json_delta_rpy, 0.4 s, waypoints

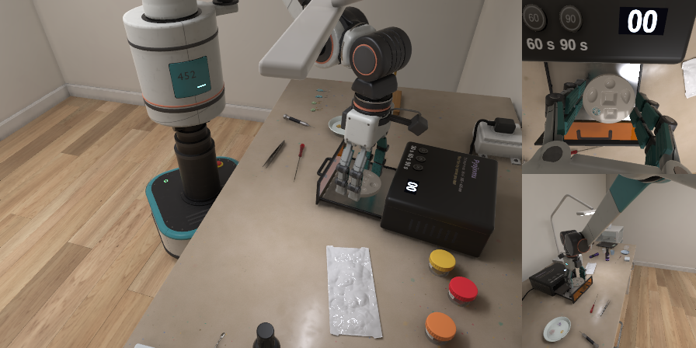R 811 142 800, 0 -1 -100, 41 -91 1, 82. Camera 1249 -271 1281, -71 32 -63, 44 90 -4

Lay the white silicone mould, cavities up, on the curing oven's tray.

{"arm": {"position": {"x": -14.7, "y": 22.1, "z": -21.9}, "rotation": {"roll": 0.3, "pitch": 0.2, "yaw": 0.0}, "grip": 0.82}}
